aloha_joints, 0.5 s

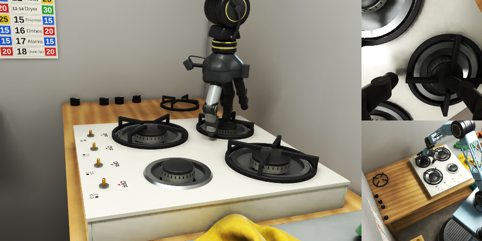R joints 13 42 2 102 3 33 -40, 734 -126 101, 6 4 -100, 90 43 7, 79, tips 0 -52 176, 30 120 161, 0 50 178, -30 120 161. Torso joints 589. Camera 110 -737 365, 60 74 -30, 78 -62 4
[0.228, 0.727, 0.030, 1.782, 0.053, 0.582, -0.699, 0.52, 0.000, -0.052, 0.176, 0.030, 0.120, 0.161, 0.000, 0.050, 0.178, -0.030, 0.120, 0.161, 0.589]

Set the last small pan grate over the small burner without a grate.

[0.227, 0.707, 0.030, 1.783, 0.052, 0.602, -0.697, 0.53, 0.000, -0.053, 0.176, 0.030, 0.124, 0.157, 0.000, 0.051, 0.178, -0.030, 0.124, 0.157, 0.590]
